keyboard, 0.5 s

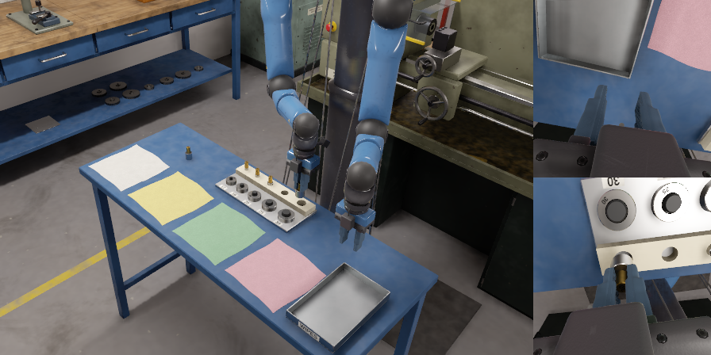R 137 1030 1353, 0 100 0, -76 0 65, 13. L 259 1010 1077, 0 100 0, -75 0 66, 36. Base. Camera 1141, 2 59 80, 100 -3 0

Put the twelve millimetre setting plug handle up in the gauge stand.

R> d6 f17 w6 x13 L> d1
